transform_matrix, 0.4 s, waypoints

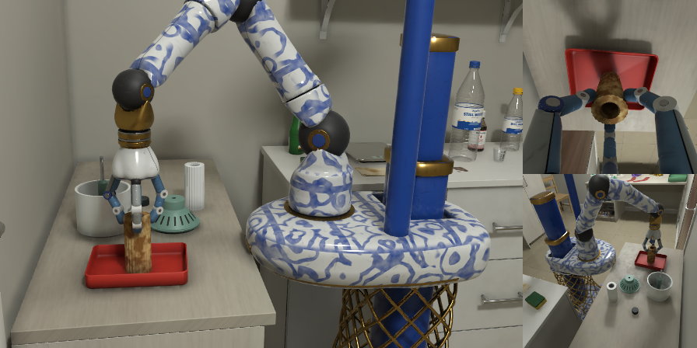R 460 115 891, 1 -1 -100, -88 48 -1, 47, tips 0 -31 146, 27 15 146, -28 16 146. Camera 434 1185 1310, -19 -94 -29, -98 19 3
matrix: -0.482 -0.876 0.005 0.460 -0.876 0.481 -0.007 0.115 0.003 -0.008 -1.000 0.891; gripper: 0.047; thumb: 0.000 -0.031 0.146; index: 0.027 0.015 0.146; middle: -0.028 0.016 0.146

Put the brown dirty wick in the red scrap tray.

matrix: -0.488 -0.873 0.005 0.460 -0.873 0.488 -0.007 0.116 0.003 -0.008 -1.000 0.895; gripper: 0.065; thumb: 0.000 -0.041 0.146; index: 0.036 0.021 0.146; middle: -0.037 0.021 0.146
